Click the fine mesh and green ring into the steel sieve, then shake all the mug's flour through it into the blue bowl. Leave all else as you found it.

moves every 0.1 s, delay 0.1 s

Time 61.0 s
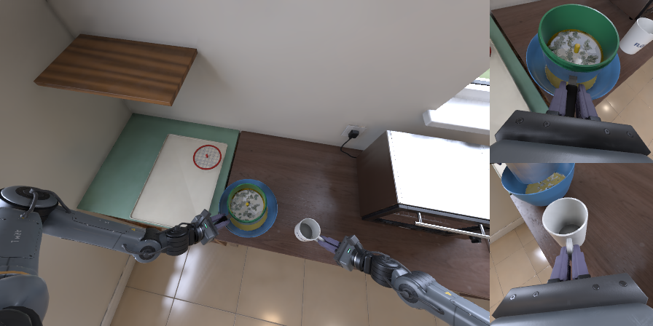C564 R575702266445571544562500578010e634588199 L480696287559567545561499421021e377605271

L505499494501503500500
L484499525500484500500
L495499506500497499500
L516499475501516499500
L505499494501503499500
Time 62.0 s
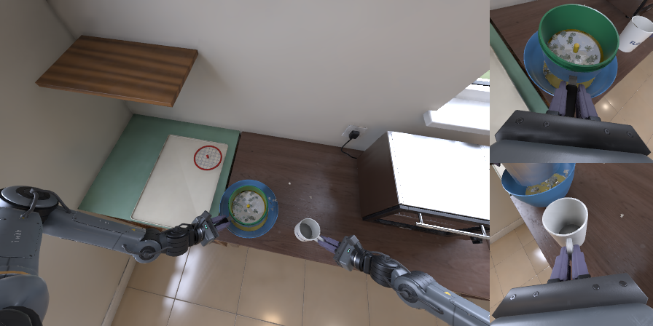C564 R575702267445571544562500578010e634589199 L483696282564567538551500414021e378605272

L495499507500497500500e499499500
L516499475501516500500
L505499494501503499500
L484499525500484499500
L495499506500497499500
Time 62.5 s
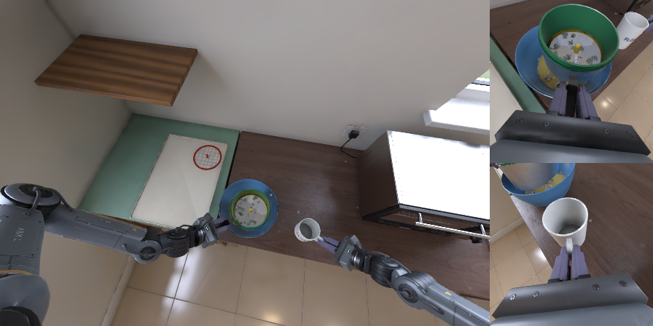C564 R575701266445571544562500578010e634588199 L483696283563567540554500416021e378605273

L516499475501516499500
L506499494501503499500
L484499526500484499500
L495499507500497500500
L516499474501516500500e506498507
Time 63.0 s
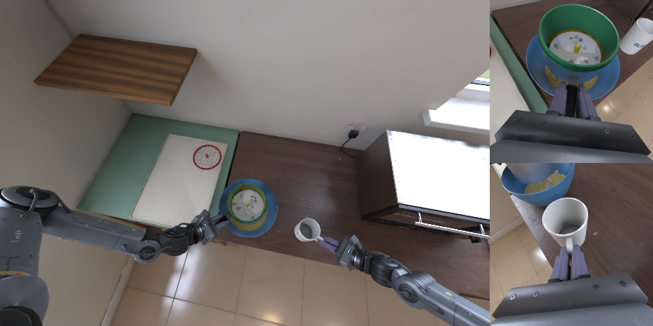C564 R575701266445571544562500578010e634588199 L482696285561567543558500418021e377605272

L506499493501503499500e503499504
L484499526500484499500e496500496
L494499507500497499500
L516499475501516499500
L506500494501503499500
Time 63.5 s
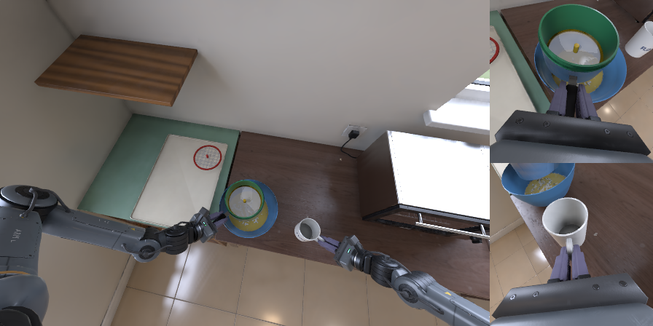C564 R574702267445570544562500578010e634588199 L480696286560567543558500419021e378605272

L485499525500484499500
L494499506500497500500
L515499475501516500500
L505499494500503499500
L485499525500484499500
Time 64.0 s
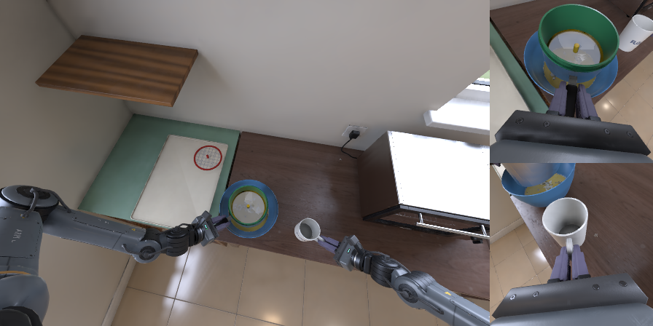C564 R574702267445571544562500578010e634588199 L483696282563567538551500414021e378605272

L495499507501497499500e500499501
L516499475501516499500
L505499494500503499500
L484500525500484499500
L495500507500497500500
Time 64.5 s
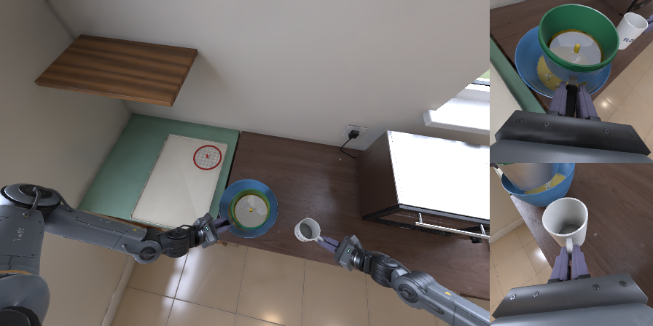C564 R575702266445571544562500578010e634588199 L483696283563567540554500416021e378605273

L516499475501516500500
L505499494501503499500
L484499525500484499500
L495499507500497499500
L517499474501518499500e506498508
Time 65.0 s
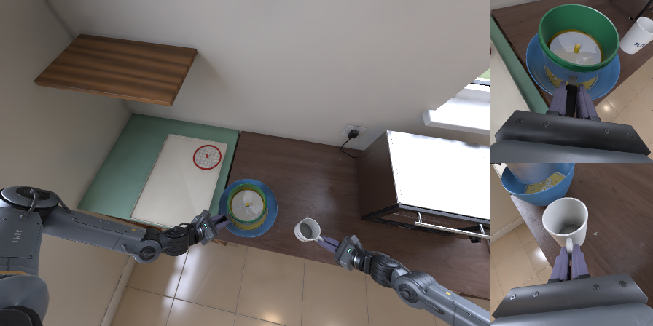C564 R575702266445571544562500578010e634588199 L480696287559567545561500421021e377605271

L513499483501511499500e505499506
L496499510500493499500
L491499515500491499500
hold
hold
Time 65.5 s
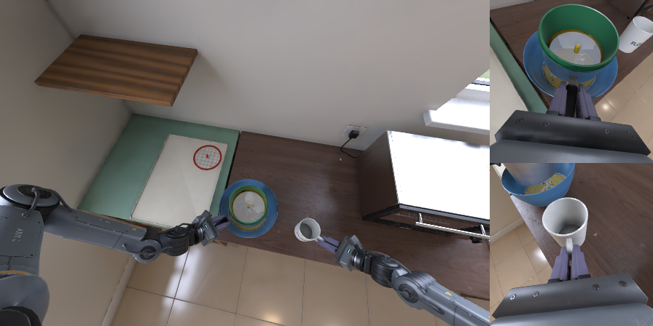C564 R575702266445571544562500578010e634588199 L482696284562567541556499417021e378605273

hold
hold
hold
R500509500 L496488502499500502500
R500517500 L490478503498499504500
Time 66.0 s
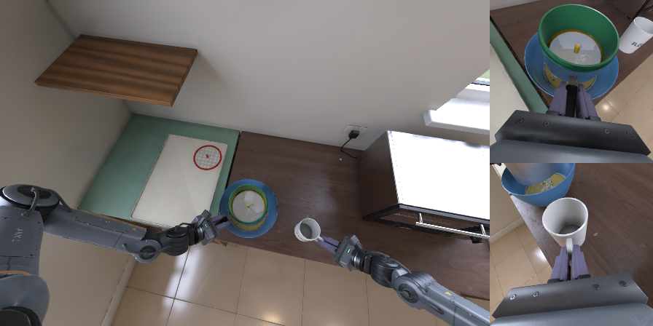C564 R575702266445571544562500578010e634588199 L482696284562567541556499417021e378605273

R499518501 L481479508498495503500
R500516501 L475485510498490501500
R501513499 L467492514499483500500
R500509500 L459498517500478500500
L455500518500476500500
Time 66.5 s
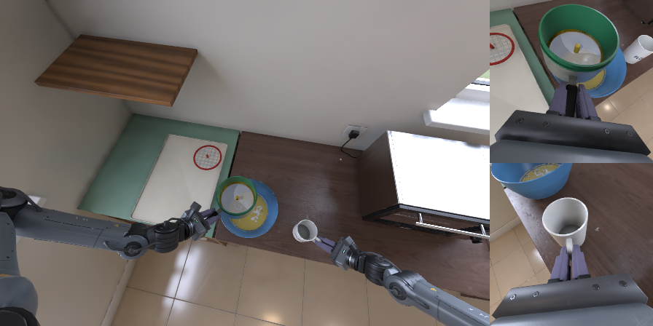C564 R575710267445570544562500578010e632594203 L473687288553572545565499424021e370596268

R500501500 L455500519501476499500e491495490
L455502519501476499500
L457504517501477500500
L464511514501481500500
L473520511501486500500
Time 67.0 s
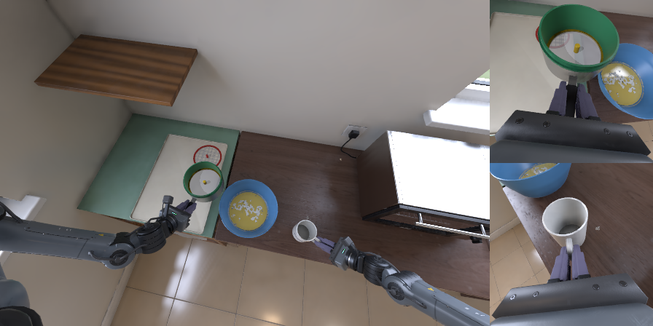C564 R575712266444570545562500578010e631595204 L445688299524572565594499466021e364594262

L485531506500492500500
L493540503500496500500
L498543501
L499540500e520524507
L500528500501500500500
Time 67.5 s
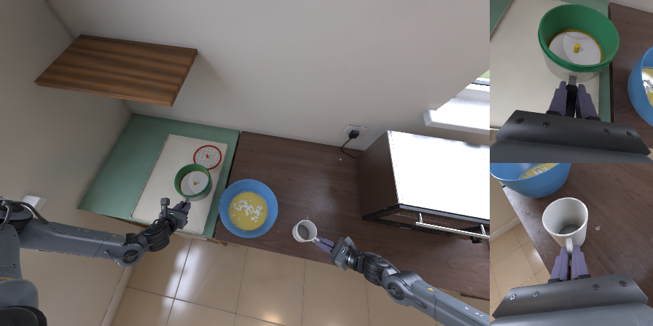C564 R575711266444570545562500578010e631595204 L437707302514572567598499481021e370604264

L500516501
L499508499
hold
L500500499
hold
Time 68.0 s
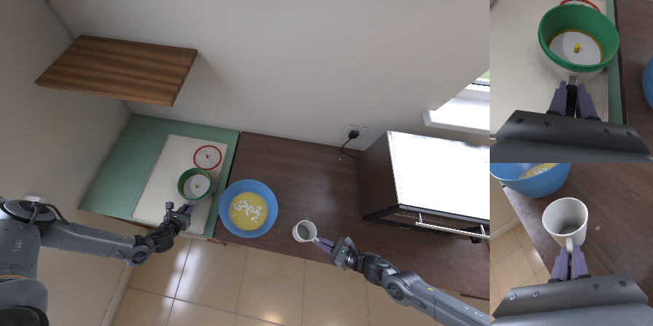C564 R575712266444570545562500578010e631595204 L437716302514572568598499481021e375610265

R500501500499500500536 L500501499499500500529
hold
R500501500500500499500
hold
hold
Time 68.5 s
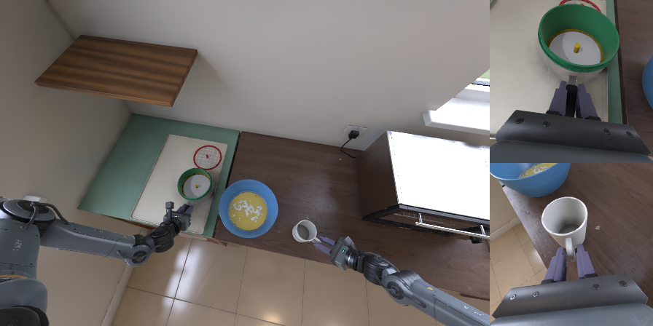C564 R575712267445571544562500578030e631595204 L437716302514572568598499481021e375610265

hold
hold
hold
L500500501500500500500
hold
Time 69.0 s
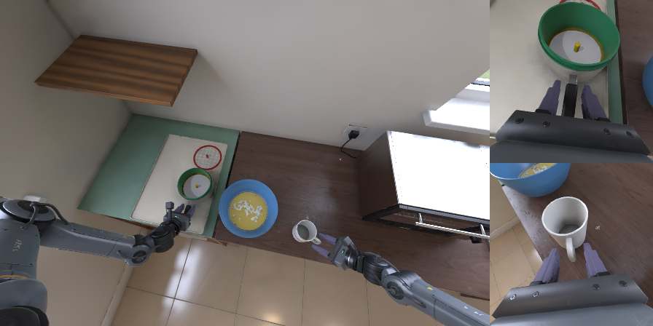C564 R575712266445571544562500578046e631595204 L437716302514572568598499481048e375609265

R500498500 L501497500
R500487500 L500486498
R501476499 L499475497
R506472496 L498469490
R511473491 L497468482
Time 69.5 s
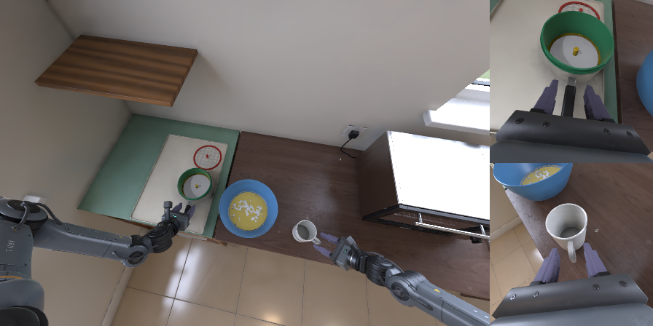C564 R575706266445571544562500578046e633591201 L437710301514572568598500480050e372606264

R516475485 L495469477
R518478484 L495471477
R512487490 L497482486
L499494495
hold
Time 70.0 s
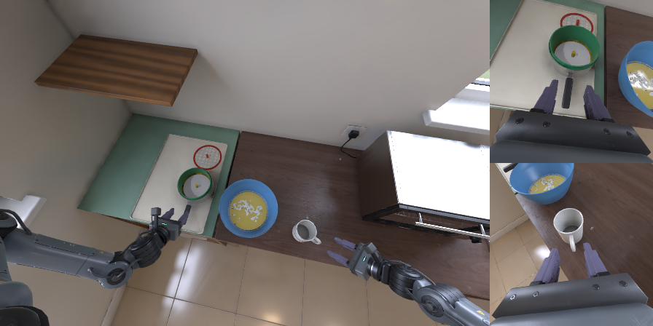C564 R583694260445571544563500578046e636582189 L435695291514572568598499481050e365600259

hold
R500500500
hold
L500500500
L500501499
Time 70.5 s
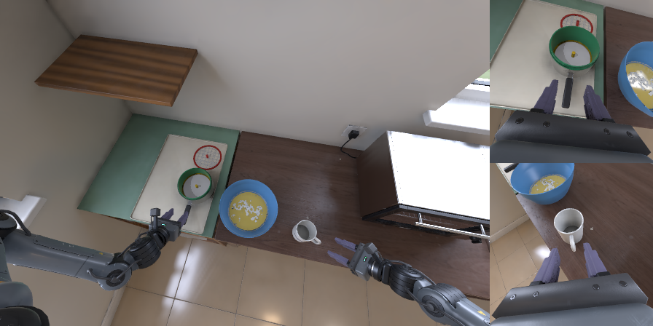C564 R582694260445571544562500578046e636582189 L435695291514572568598499481050e365600259

hold
hold
hold
hold
hold
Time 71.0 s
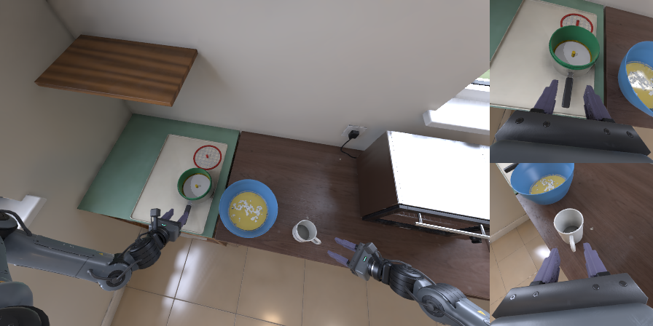C564 R582694260445571544562500578046e636582189 L435695291514572568598499481050e365600259

hold
hold
hold
hold
hold
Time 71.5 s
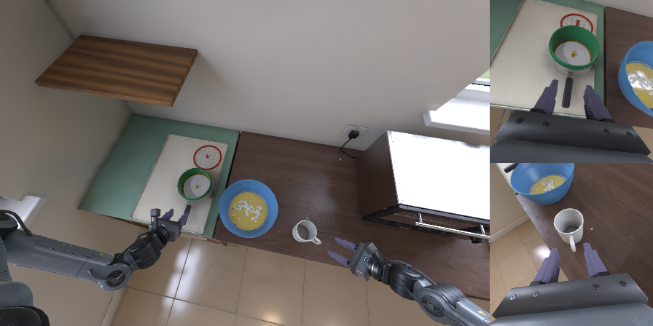C564 R582694260445571544562500578046e636582189 L435695291514572568598499481050e365600259

hold
hold
hold
hold
hold
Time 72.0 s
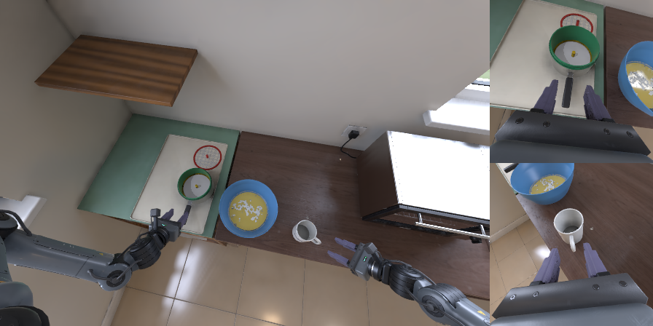C564 R582694260445571544562500578046e636582189 L435695291514572568598499481050e365600259

done
